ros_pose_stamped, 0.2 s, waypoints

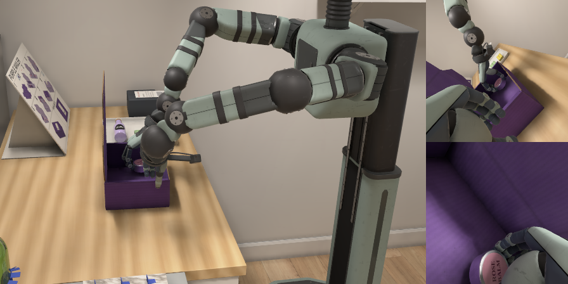R 575 -90 831, -8 0 -100, 100 -3 -8, 43, tips 12 9 105, 18 65 105, 3 66 105, -11 60 102. L 558 193 928, 0 -21 -98, 0 98 -21, 26, tips 12 -20 104, 17 -59 105, 4 -58 105, -10 -59 102. Base. Camera 691 1383 1530, -20 -90 -39, -98 20 3
right_pose: {position: {x: 0.5748, y: -0.0898, z: 0.8311}, orientation: {x: -0.716, y: -0.697, z: 0.030, w: 0.027}}
right_gripper: {position: 0.0433}
right_thumb: {thumb_x: 0.0125, thumb_y: 0.0094, thumb_z: 0.1046}
right_index: {index_x: 0.0180, index_y: 0.0647, index_z: 0.1052}
right_middle: {middle_x: 0.0030, middle_y: 0.0659, middle_z: 0.1050}
right_ring: {ring_x: -0.0105, ring_y: 0.0599, ring_z: 0.1023}
left_pose: {position: {x: 0.5584, y: 0.1930, z: 0.9278}, orientation: {x: 0.001, y: -0.994, z: 0.105, w: 0.002}}
left_gripper: {position: 0.0264}
left_thumb: {thumb_x: 0.0122, thumb_y: -0.0195, thumb_z: 0.1043}
left_index: {index_x: 0.0173, index_y: -0.0587, index_z: 0.1050}
left_middle: {middle_x: 0.0038, middle_y: -0.0584, middle_z: 0.1051}
left_ring: {ring_x: -0.0104, ring_y: -0.0586, ring_z: 0.1023}
base: {forward: 0.0000, left: 0.0000, turn_left: 0.000}

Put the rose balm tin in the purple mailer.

right_pose: {position: {x: 0.5745, y: -0.0904, z: 0.8183}, orientation: {x: -0.716, y: -0.697, z: 0.028, w: 0.027}}
right_gripper: {position: 0.0284}
right_thumb: {thumb_x: 0.0128, thumb_y: 0.0229, thumb_z: 0.1035}
right_index: {index_x: 0.0176, index_y: 0.0567, index_z: 0.1042}
right_middle: {middle_x: 0.0032, middle_y: 0.0610, middle_z: 0.1044}
right_ring: {ring_x: -0.0105, ring_y: 0.0594, ring_z: 0.1022}
left_pose: {position: {x: 0.5583, y: 0.1932, z: 0.9278}, orientation: {x: 0.002, y: -0.995, z: 0.105, w: 0.002}}
left_gripper: {position: 0.0268}
left_thumb: {thumb_x: 0.0121, thumb_y: -0.0196, thumb_z: 0.1043}
left_index: {index_x: 0.0173, index_y: -0.0588, index_z: 0.1050}
left_middle: {middle_x: 0.0038, middle_y: -0.0578, middle_z: 0.1055}
left_ring: {ring_x: -0.0104, ring_y: -0.0587, ring_z: 0.1023}
base: {forward: 0.0000, left: 0.0001, turn_left: 0.000}
